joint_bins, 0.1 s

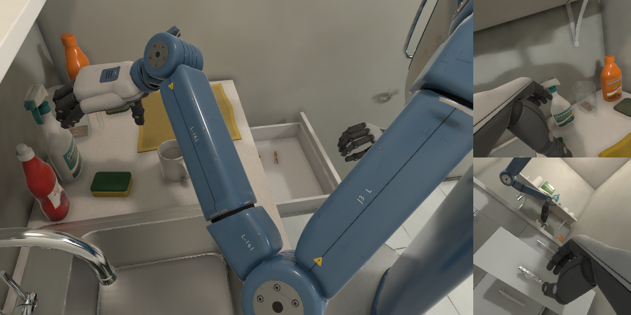R joints -37 29 -13 79 -17 60 24, 263 -250 77, 57 55 -60, 43 42 80, 31, tips 21 40 177, 30 93 178, 6 93 178, -18 94 173, -39 95 156. L joints 11 43 -8 123 10 -80 66, 723 436 507, 39 -7 -92, -75 -60 -28, 132, tips 22 10 177, 30 -143 178, 6 -144 178, -18 -144 173, -39 -138 150. Torso joints 563. Camera 138 781 989, 37 -59 -71, -83 -56 3

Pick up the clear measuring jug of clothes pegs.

126 129 129 129 129 129 128 57 128 128 128 128 128 128 128 128 128 128 128 128 128 128 128 130 119 124 127 111 125 138 247 128 128 128 128 128 128 128 128 128 128 128 128 128 128 128 128
